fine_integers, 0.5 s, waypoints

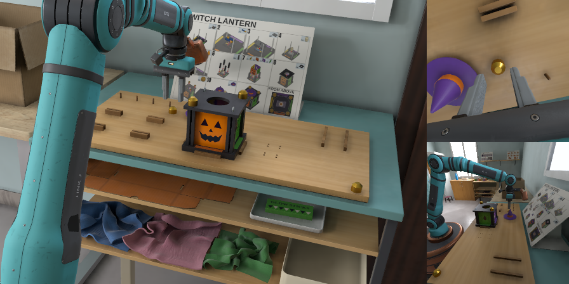R 856 85 72, 0 -1 -100, -2 100 -1, 37. Camera -422 -457 607, 86 27 -44, 33 -94 7
85579,8527,7182,-273,31402,-87,3654

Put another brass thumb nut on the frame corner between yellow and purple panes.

85518,8509,3906,-3010,31262,-90,3654
